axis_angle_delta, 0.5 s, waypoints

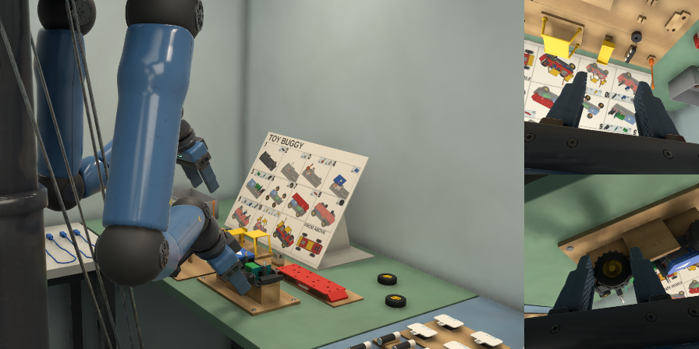R 318 -62 58, 61 21 -76, 0 97 26, 43. L 441 282 175, 50 7 -87, -14 99 0, 56. Base. Camera -414 -1189 595, 56 80 -23, 82 -57 2

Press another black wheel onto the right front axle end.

right position: 1.3 0.0 0.0; rotation: 0.09 -0.45 0.89 0.1; gripper: 3.3
left position: 0.0 0.0 0.0
